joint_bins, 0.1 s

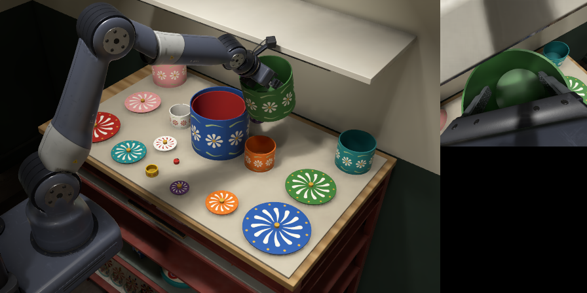R joints 17 35 75 10 23 -10, 691 -178 266, 72 -15 -68, -23 -97 -3, 104. Torso joints 540. Base. Camera -357 -823 1038, 60 48 -64, 62 -78 0

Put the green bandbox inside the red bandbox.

120 124 130 118 137 139 248 128 128 128 128
